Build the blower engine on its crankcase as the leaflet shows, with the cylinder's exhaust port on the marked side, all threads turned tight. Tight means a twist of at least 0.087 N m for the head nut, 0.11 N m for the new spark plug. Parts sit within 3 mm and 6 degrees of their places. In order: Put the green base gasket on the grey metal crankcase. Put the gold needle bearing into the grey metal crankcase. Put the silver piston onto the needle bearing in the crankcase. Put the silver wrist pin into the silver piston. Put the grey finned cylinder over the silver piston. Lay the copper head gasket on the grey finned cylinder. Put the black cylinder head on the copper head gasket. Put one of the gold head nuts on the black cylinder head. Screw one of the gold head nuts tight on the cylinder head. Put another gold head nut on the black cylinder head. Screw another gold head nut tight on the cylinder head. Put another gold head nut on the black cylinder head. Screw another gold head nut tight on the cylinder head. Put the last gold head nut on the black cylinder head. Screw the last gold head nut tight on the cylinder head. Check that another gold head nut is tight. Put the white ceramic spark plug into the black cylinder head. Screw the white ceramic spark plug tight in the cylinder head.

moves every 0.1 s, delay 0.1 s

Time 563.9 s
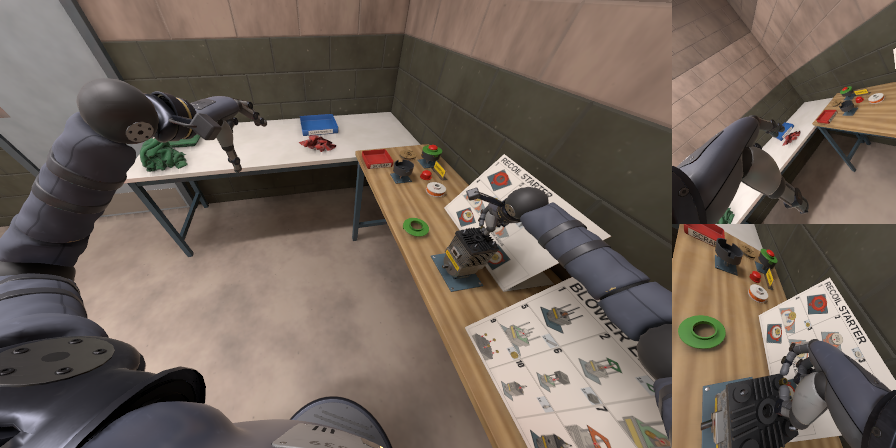C546 R615633369500600500549500587004t512532606i525559608m506545569r490542561l478541556e617585268 L453560365517588544469547417096t515513623i524394624m506394626r490460566l478461560e382579293

Rt501505499i499494499
Rt505508499i496492498
Rt506506499
Ri497495498
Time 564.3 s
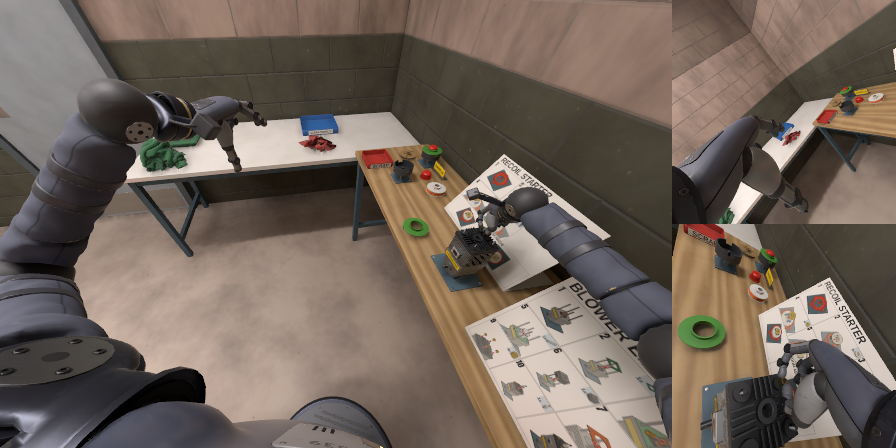C546 R616633369500600500549500587000t511536606i526553608m506545569r490542561l478541556e617585268 L453560365517588544469547417096t515513623i524394624m506394626r490460566l478461560e382579293

Rt506505498
Ri496495496
Rt506505497i496496496
Rt506505497i496496497
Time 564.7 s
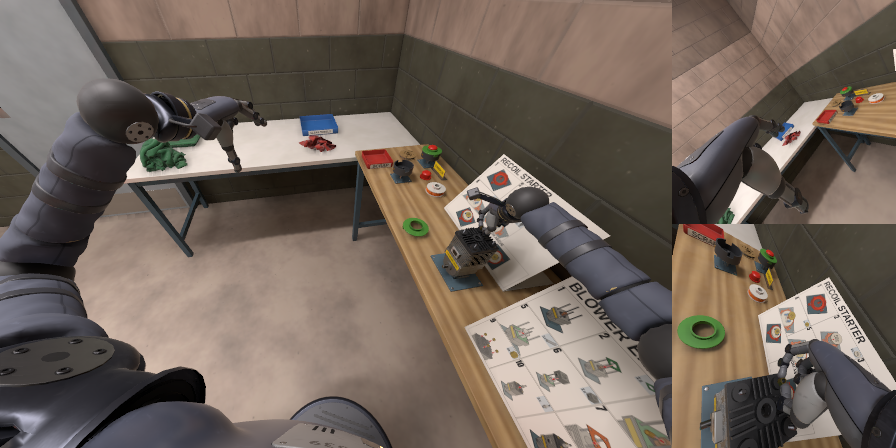C546 R616633369500600500549500587000t513536607i524554608m506545569r490542561l478541556e617585268 L453560365517588544469547417096t515513623i524394624m506394626r490460566l478461560e382579294

Rt506505497i497495497
Rt505506497i497495497
Rt504506497
Rt502500499i498500499
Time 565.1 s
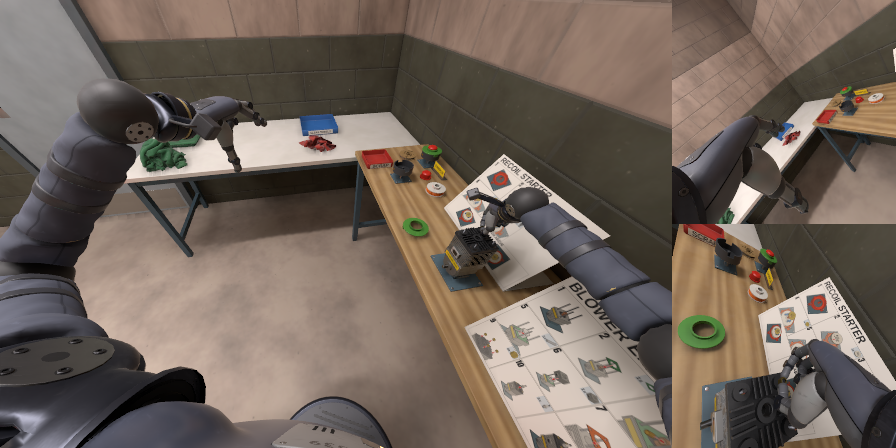C546 R616633369500600500549500587000t518535607i519555608m506545569r490542561l478541556e617585268 L453560365517588544469547417096t515513623i524394624m506394626r490460566l478461560e382579294

Rt502499499i499503500
Rt502498499i499505500
Rt500498499i500504500
Rt496499500i504502500
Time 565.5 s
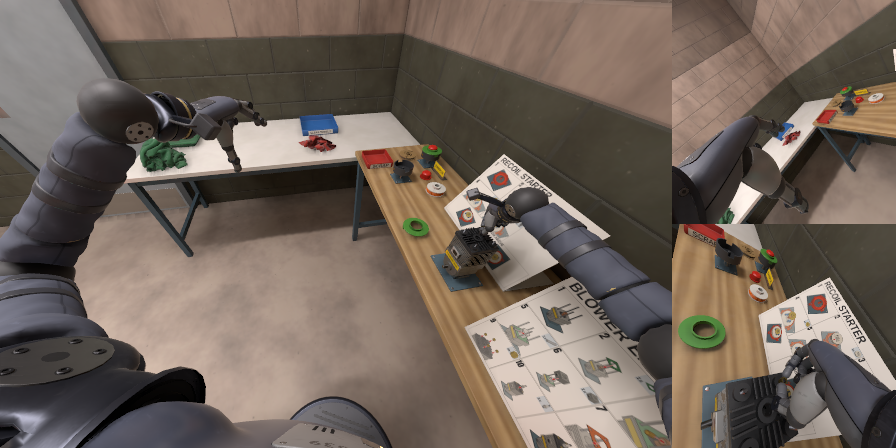C546 R615633369500600500549500587004t520533606i518559608m506545569r490542561l478541556e617585268 L453560365517588544469547417096t515513623i524394624m506394626r490460566l478461560e382579294

Rt492501500i508499500
Rt490502500i509497499
Rt493503500i505496500
Rt498504499i500495499
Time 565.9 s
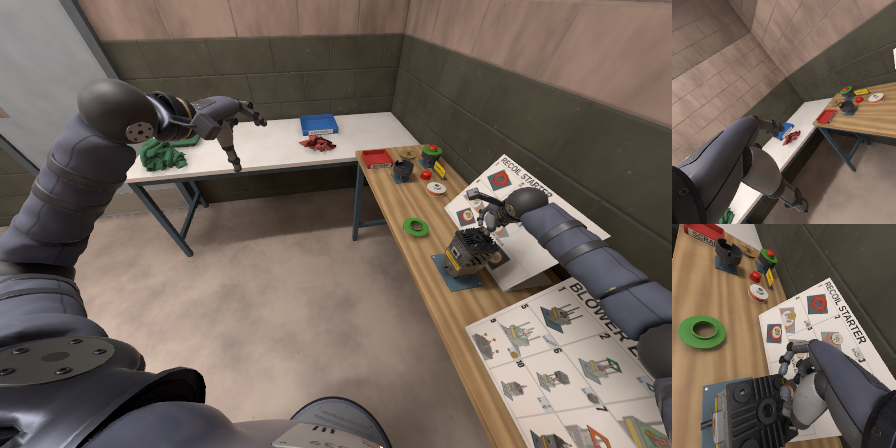C546 R615633369500600500549500587003t511533606i527558608m506545569r490542561l478541556e617585268 L453560365517588544469547417096t515513623i524394624m506394626r490460566l478461560e382579293

Rt503507499i496493498
Rt505508498i495492497
Rt506505499i497495498
hold
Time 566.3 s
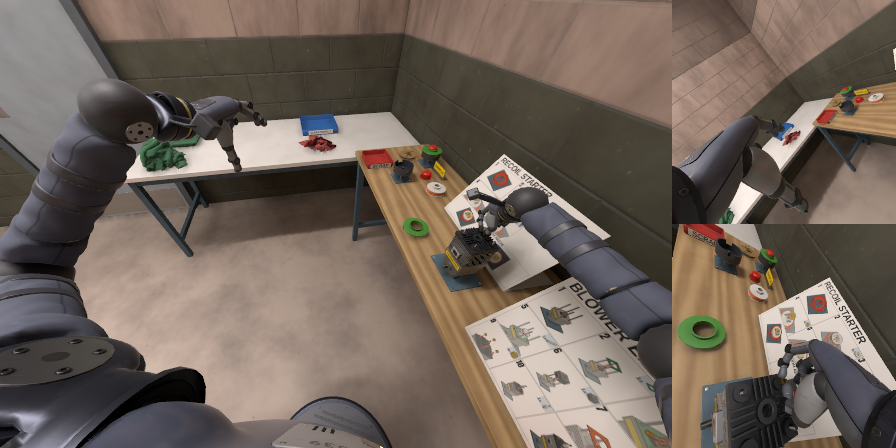C546 R616633369500600500549500587000t510537607i525554608m506545569r490542561l478541556e617585268 L453560365517588544469547417096t515513623i524394624m506394626r490460566l478461560e382579293

R500501500t506504498i497495497
Rt506504497
Rt506505497i496495497
Rt506505497i497495497
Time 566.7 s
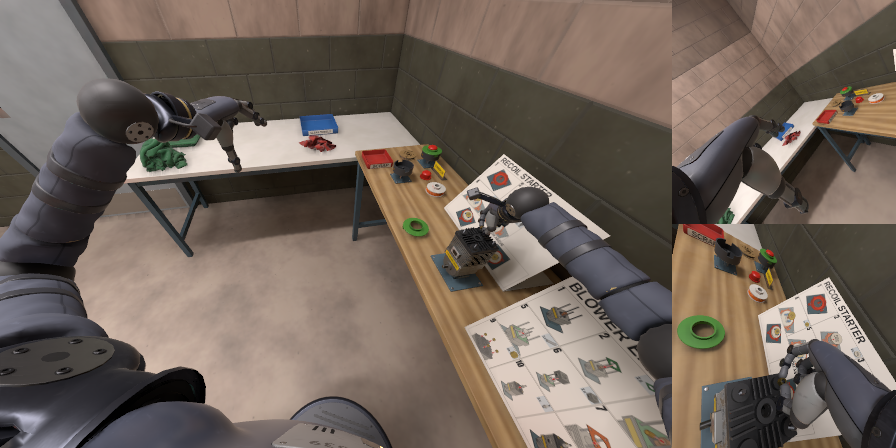C546 R616633370500600500549500587000t514535607i523554608m506545569r490542561l478541556e617585268 L453560365517588544469547417096t515513623i524394624m506394626r490460566l478461560e382579294

Rt506506497
Ri499495497
Rt504507497
Rt502500499i499502499
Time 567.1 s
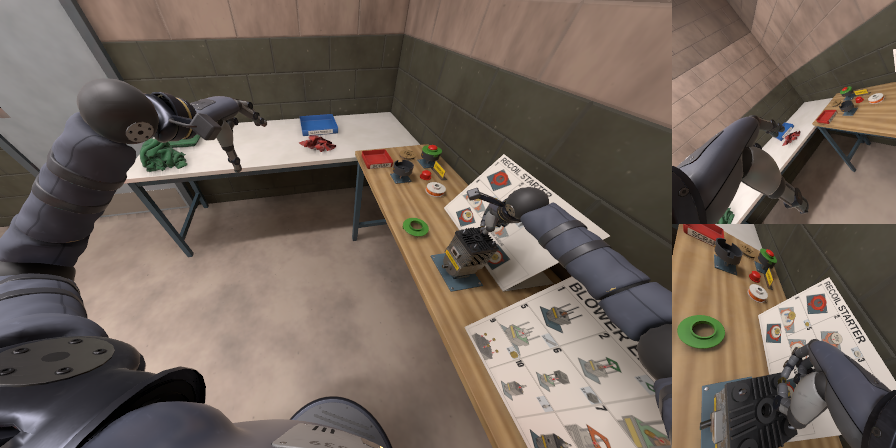C546 R616633369500600500549500587001t518534607i520555608m506545569r490542561l478541556e617585268 L453560365517588544469547417096t515513623i524394624m506394626r490460566l478461560e382579294

Rt502499499i499505500
Rt501498499i499505500
Rt498499499i502503500
Rt493500500i506500500
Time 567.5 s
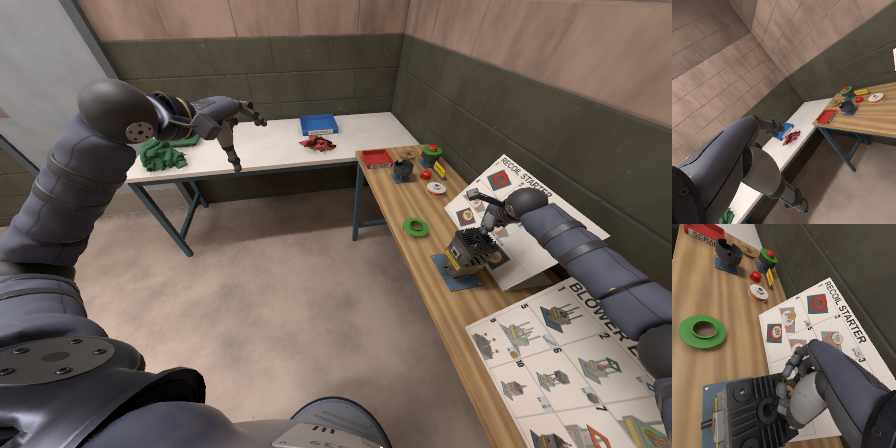C546 R615633369500600500549500587005t520533606i518559608m506545569r490542561l478541556e617585268 L453560365517588544469547417096t515513623i524394624m506394626r490460566l478461560e382579293

Rt491501500i509498500
Rt491502500i507497500
Rt496503500i503496499
Rt501506499i498494498
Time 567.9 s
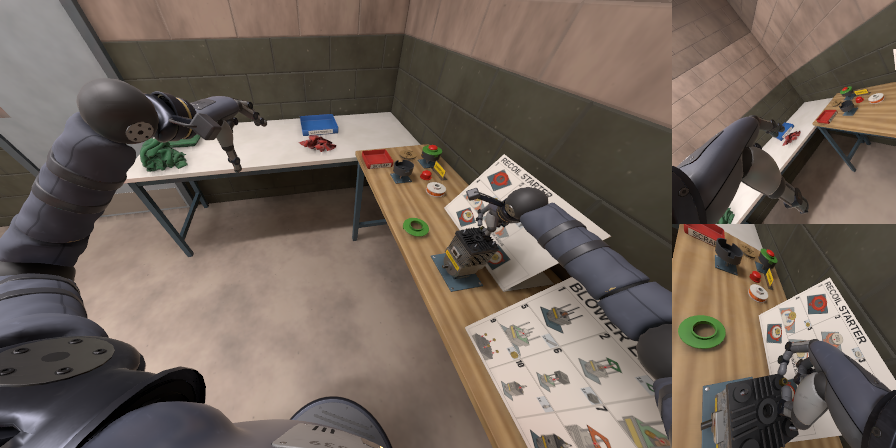C546 R615633369500600500549500587003t510533606i528557608m506545569r490542561l478541556e617585268 L453560365517588544469547417096t515513623i524394624m506394626r490460566l478461560e382579294

Rt505508499i495492498
Rt506506499
hold
hold
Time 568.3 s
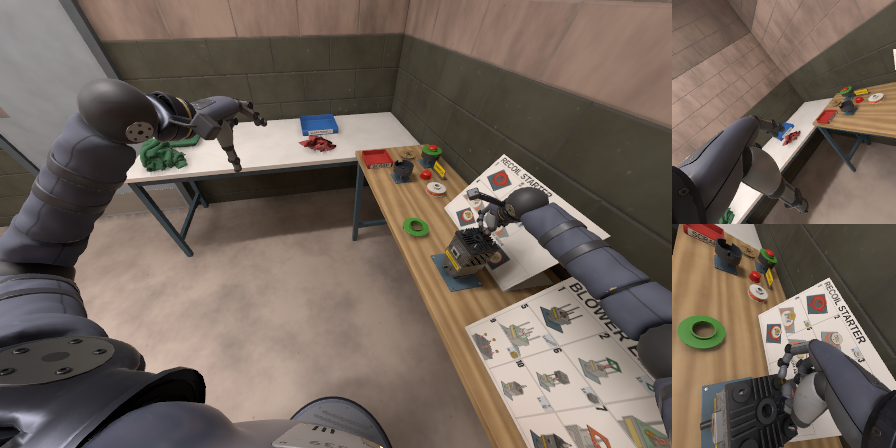C546 R616633370500600500549500587000t511536607i525554608m506545569r490542561l478541556e617585268 L453560365517588544469547417096t515513623i524394624m506394626r490460566l478461560e382579294

Rt506505497i497495497
Ri496496497
Rt507505497
Ri497495497
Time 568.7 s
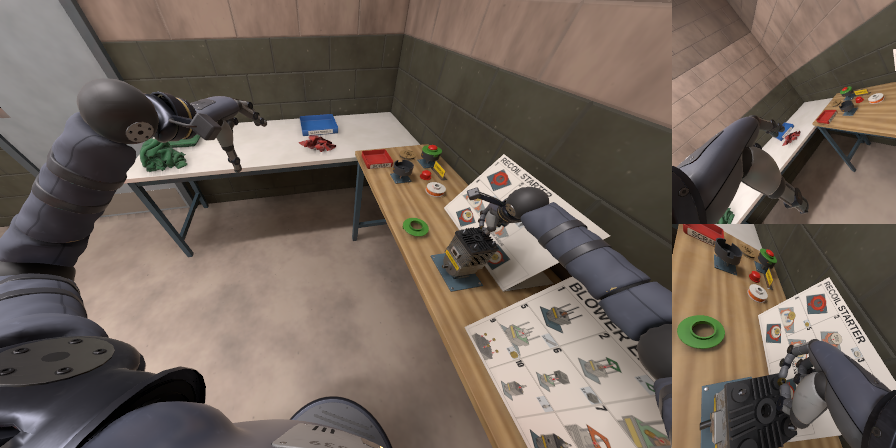C546 R616633369500600500549500587000t514535607i522554608m506545569r490542561l478541556e617585268 L453560365517588544469547417096t515513623i524394624m506394626r490460566l478461560e382579294

Rt506506497i498495497
hold
Rt503500499i499501499
Rt502499499i499504500
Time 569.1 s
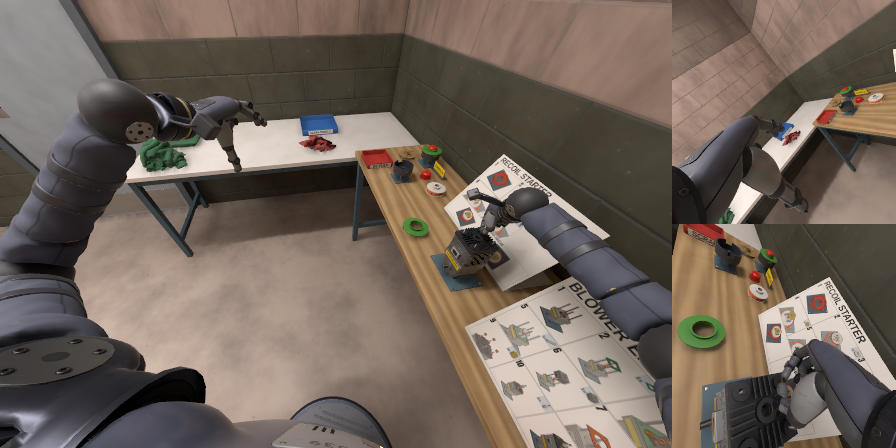C546 R616633369500600500549500587001t518534607i519555608m506545569r490542561l478541556e617585268 L453560365517588544469547417096t515513623i524394624m506394626r490460566l478461560e382579294

Rt502498499i499505500
Rt499499499i500504500
Rt495499500i505501500
Rt491501500i508499500
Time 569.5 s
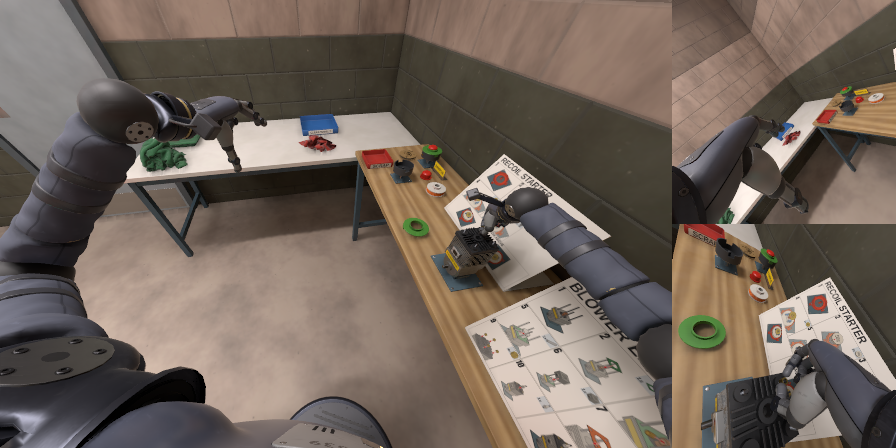C546 R615633369500600500549500587005t519532606i519560608m506545569r490542561l478541556e617585268 L453560365517588544469547417096t515513623i524394624m506394626r490460566l478461560e382579293

Rt490502500i508497500
Rt494503499i504496499
Rt499505499i500494499
Rt504507499i496492498
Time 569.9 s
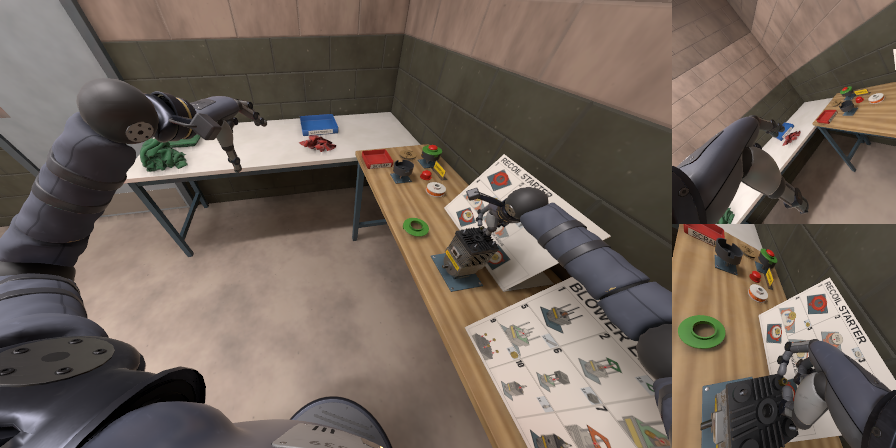C546 R616633369500600500549500587002t509534606i527557607m506545569r490542561l478541556e617585268 L453560365517588544469547417096t515513623i524394624m506394626r490460566l478461560e382579293

Rt505507499i495492498
Rt506505499i497495498
hold
Rt506505497i497496496
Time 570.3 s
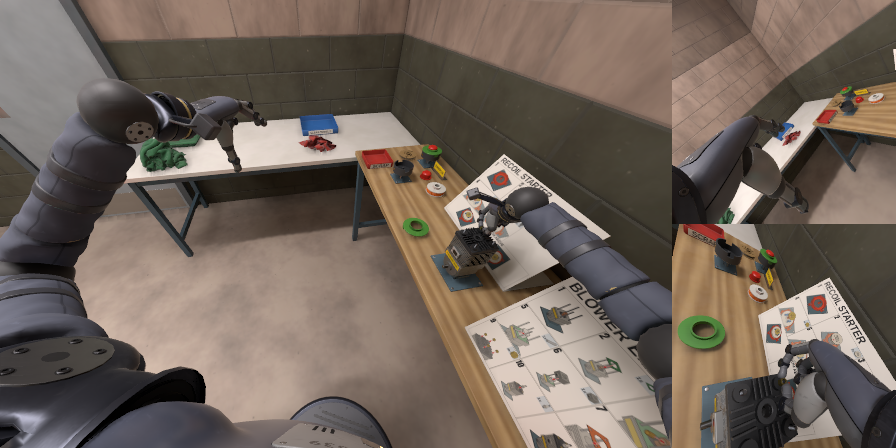C546 R616633370500600500549500587000t511536607i525553608m506545569r490542561l478541556e617585268 L453560365517588544469547417096t515513623i524394624m506394626r490460566l478461560e382579294

Rt506505497
R499501500t506505497i496496497
Rt506505497i497495497
Rt506506497i497495497
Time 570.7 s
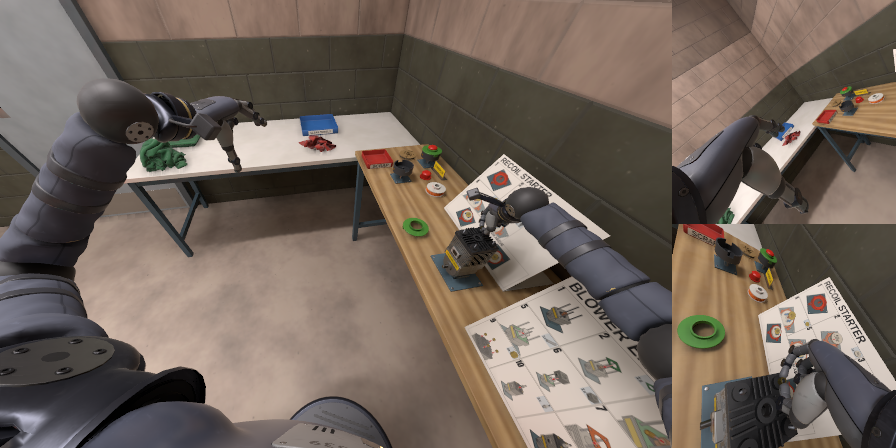C546 R616633369500600500549500587000t515535607i522555608m506545569r490542561l478541556e617585268 L453560365517588544469547417096t515513623i524394624m506394626r490460566l478461560e382579294

hold
Rt504506497
Rt502499499i500502500
Rt502498499i500505500
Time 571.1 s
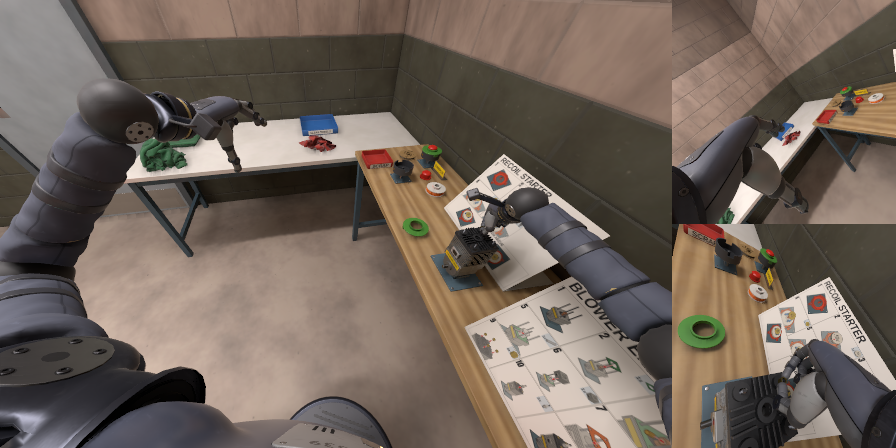C546 R616633369500600500549500587001t519534607i519555608m506545569r490542561l478541556e617585268 L453560365517588544469547417096t515513623i524394624m506394626r490460566l478461560e382579294

Rt501498499
Rt497499500i503503500
Rt492500500i506500500
Rt490502500i509497499
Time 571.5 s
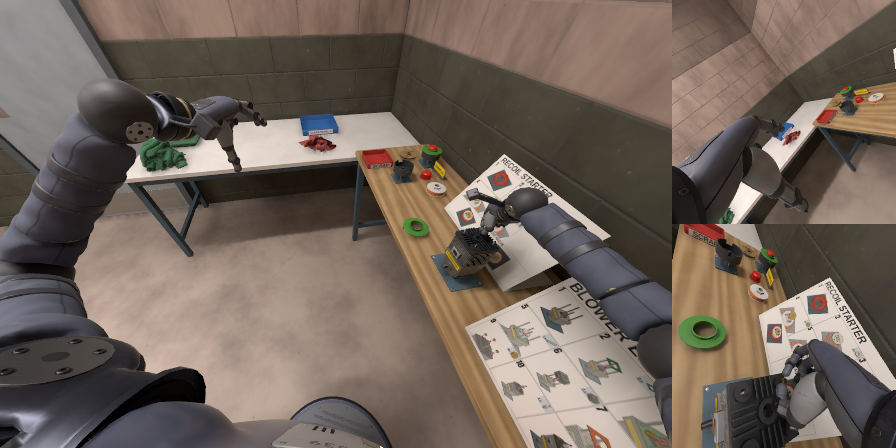C546 R615633369500600500549500587005t518532606i520560608m506545569r490542561l478541556e617585268 L453560365517588544469547417096t515513623i524394624m506394626r490460566l478461560e382579293

Ri506496500
Rt497504500i502495499
Rt502506499i497493498
Rt505508498i495492497
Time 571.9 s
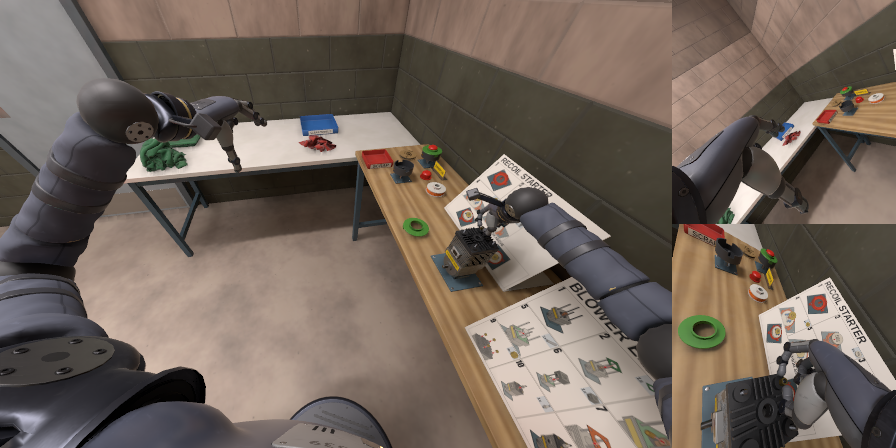C546 R615633369500600500549500587000t510535606i527555607m506545569r490542561l478541556e617585268 L453560365517588544469547417096t515513623i524394624m506394626r490460566l478461560e382579293

Rt505506499
Rt506505498
Ri497496497
Rt506505497i496496497
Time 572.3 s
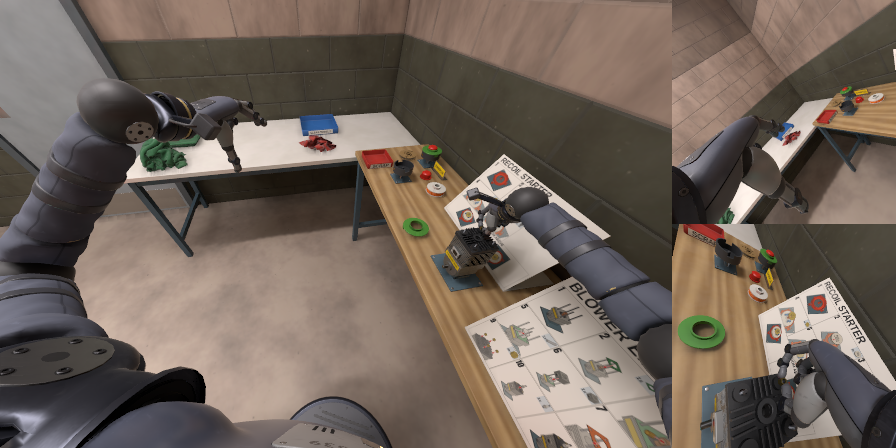C546 R616633369500600500549500587000t512536607i525554608m506545569r490542561l478541556e617585268 L453560365517588544469547417096t515513623i524394624m506394626r490460566l478461560e382579294

Rt506505497
Rt506505497i497495497
Rt505506497i497495497
Rt505506497
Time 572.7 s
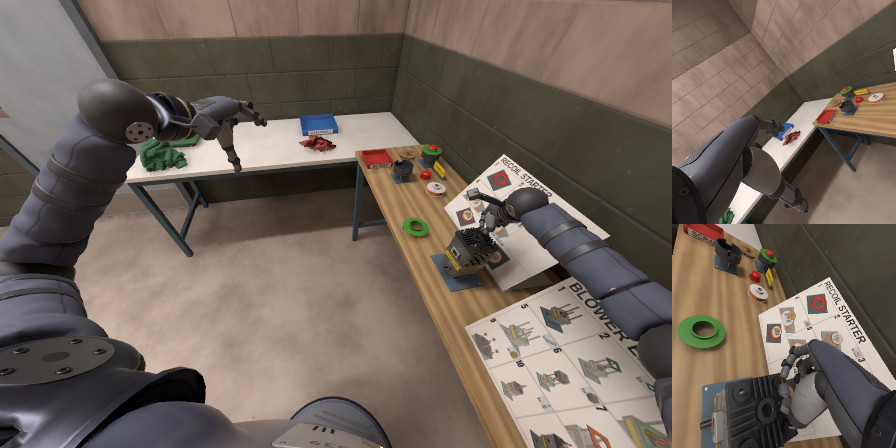C546 R616633369500600500549500587000t516535607i522555608m506545569r490542561l478541556e617585268 L453560365517588544469547417096t515513623i524394624m506394626r490460566l478461560e382579294

hold
Rt502500499i500501500
Rt502499499i500504500
Rt501498499i499505500
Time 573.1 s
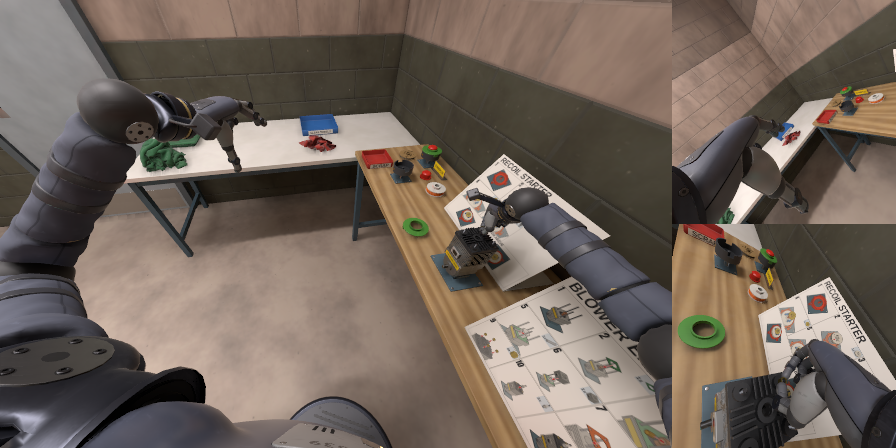C546 R616633369500600500549500587002t519534607i519556608m506545569r490542561l478541556e617585268 L453560365517588544469547417096t515513623i524394624m506394626r490460566l478461560e382579294

Rt498499499i501504499
Rt494499500i505501500
Rt491501500i509498500
Rt491502500i508497500
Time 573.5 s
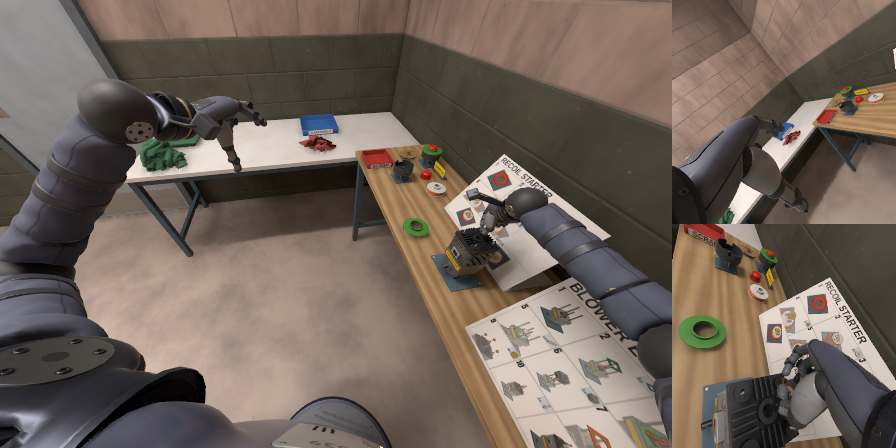C546 R615633369500600500549500587005t516532606i522560608m506545569r490542561l478541556e617585268 L453560365517588544469547417096t515513623i524394624m506394626r490460566l478461560e382579293

Rt495503500i504496500
Rt500505499i498494499
Rt504507499i495492498
Rt506506498
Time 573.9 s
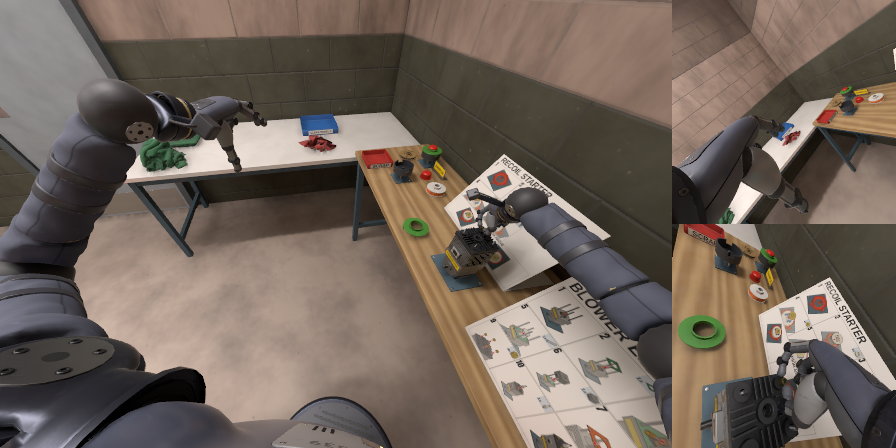C546 R615633369500600500549500587000t510536606i526554607m506545569r490542561l478541556e617585268 L453560365517588544469547417096t515513623i524394624m506394626r490460566l478461560e382579293

Ri497495498
hold
Rt505505498i497495497
Rt506505497
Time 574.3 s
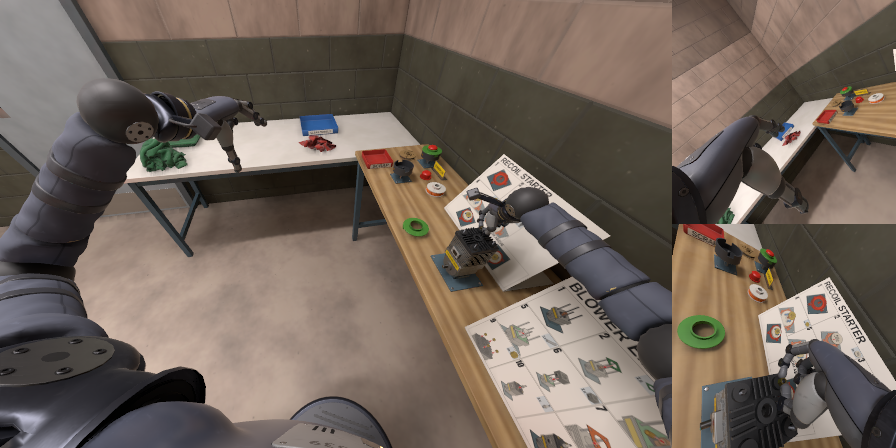C546 R616633369500600500549500587000t513536607i524554608m506545569r490542561l478541556e617585268 L453560365517588544469547417096t515513623i524394624m506394626r490460566l478461560e382579294

Ri497495496
Rt506506497i497495497
Rt505506497
Rt505506497i498495497
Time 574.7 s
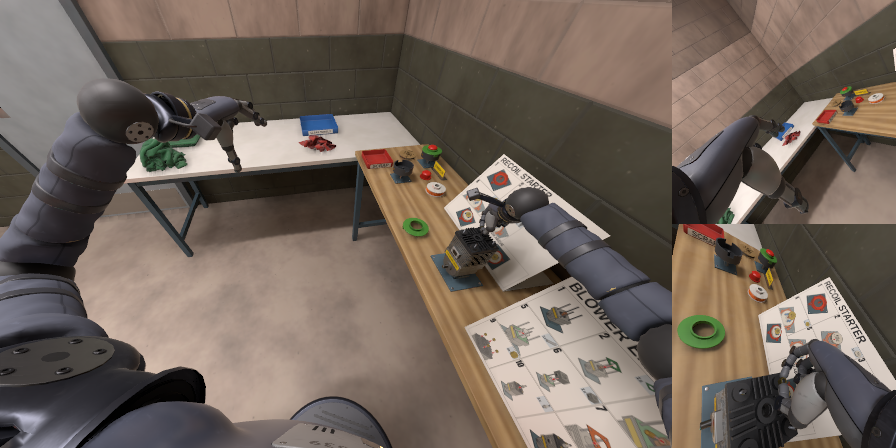C546 R616633369500600500549500587000t517535607i521555608m506545569r490542561l478541556e617585268 L453560365517588544469547417096t515513623i524394624m506394626r490460566l478461560e382579293

Rt502500499i498500499
Rt502499499i499503499
Rt501498499i499505499
Ri500504500
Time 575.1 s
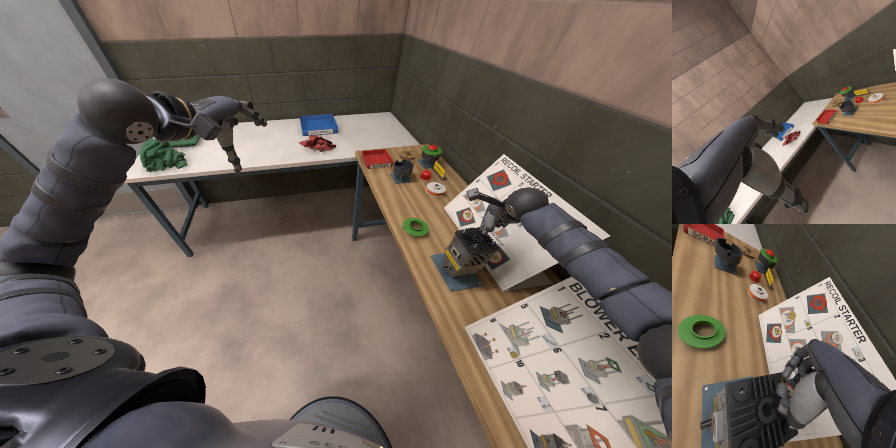C546 R615633369500600500549500587003t519533607i519557608m506545569r490542561l478541556e617585268 L453560365517588544469547417096t515513623i524394624m506394626r490460566l478461560e382579294

Rt496499500i504502500
Rt492501500i507499500
Rt490502500i509497500
Rt493503500i505497500
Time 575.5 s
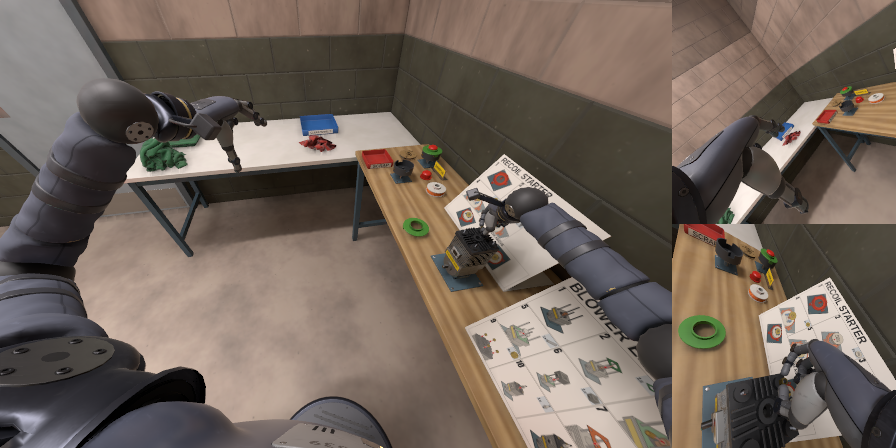C546 R615633369500600500549500587005t514532606i524559608m506545569r490542561l478541556e617585268 L453560365517588544469547417096t515513623i524394624m506394626r490460566l478461560e382579293

Rt498504499i501495499
Rt503506499i497493498
Rt505508498i495492497
R500500500t505505499i496495498
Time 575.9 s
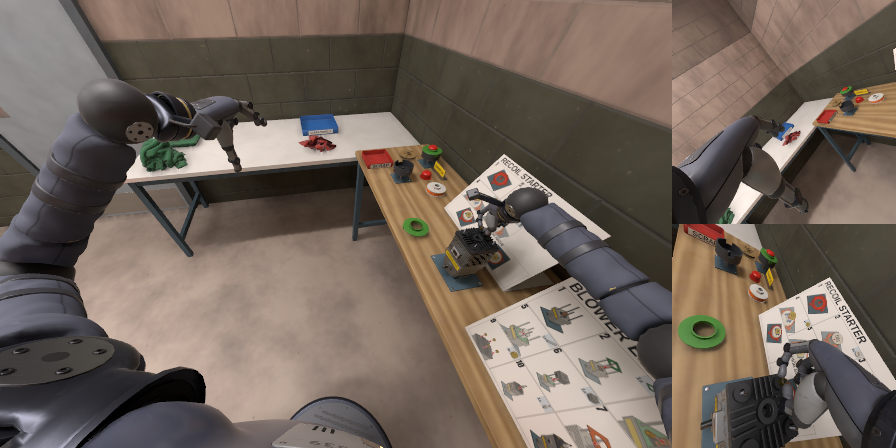C546 R616633369500600500549500587000t510536606i526553607m506545569r490542561l478541556e617585268 L453560365517588544469547417096t515513623i524394624m506394626r490460566l478461560e382579293

Rt506505498
hold
Rt506505497i497495497
Rt506505497
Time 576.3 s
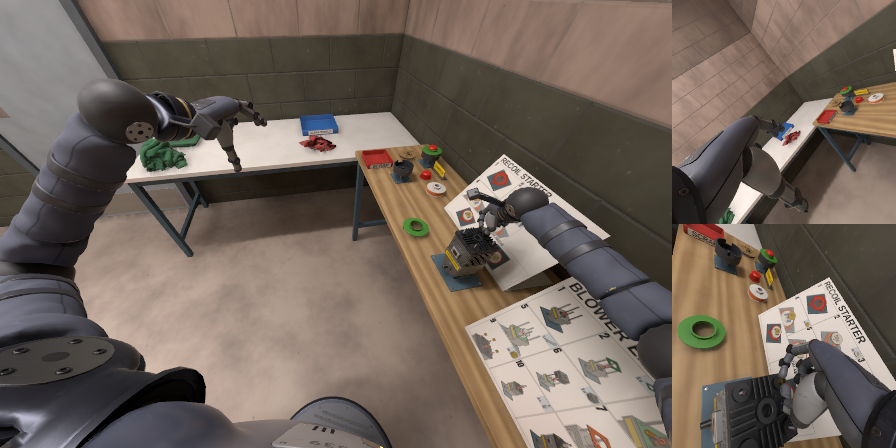C546 R616633369500600500549500587000t513535607i524554608m506545569r490542561l478541556e617585268 L453560365517588544469547417096t515513623i524394624m506394626r490460566l478461560e382579294

Ri497495497
Rt505506497i497495497
Rt505506497
hold
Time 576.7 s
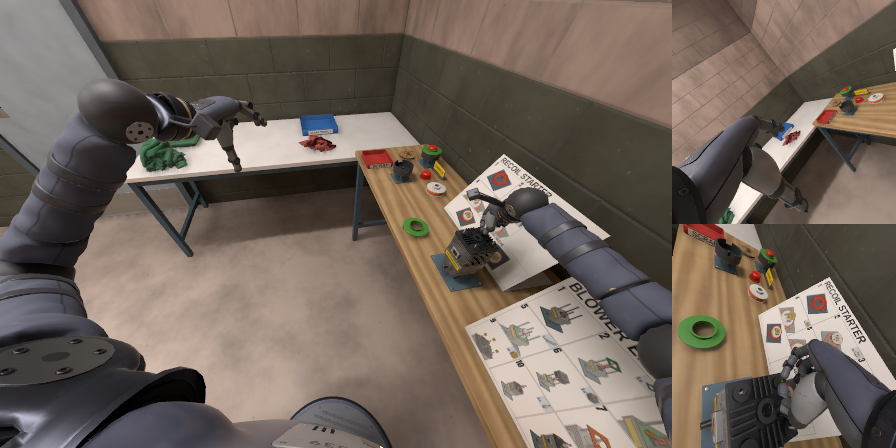C546 R616633369500600500549500587001t517534607i520555608m506545569r490542561l478541556e617585268 L453560365517588544469547417096t515513623i524394624m506394626r490460566l478461560e382579294

Rt502500499i500502500
Rt501498499i499505500
hold
Rt498499500i502503500
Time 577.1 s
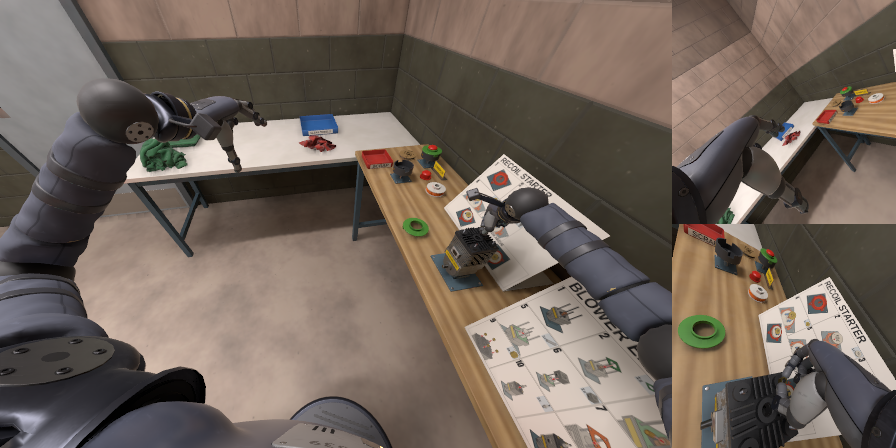C546 R615633369500600500549500587004t519533606i518558608m506545569r490542561l478541556e617585268 L453560365517588544469547417096t515513623i524394624m506394626r490460566l478461560e382579294

Rt493500500i506500500
Rt490501500i509498500
Rt491502500i507497500
Rt496503499i503496499
